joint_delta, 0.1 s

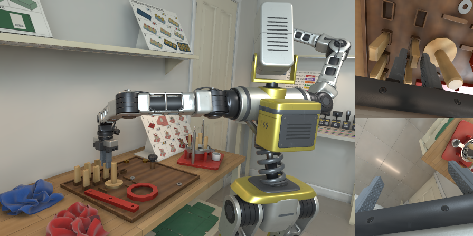R joints -21 143 52 83 -42 108 -144, 378 -244 518, 0 0 -100, 0 100 0, 110. L joints 68 90 -89 78 -86 70 -62, 325 600 85, -1 0 -100, -76 -65 0, 24. Torso joints 465. Base. Camera -788 583 522, 95 -26 -20, -26 -97 4

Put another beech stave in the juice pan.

L500501500499505497497476 B500500500
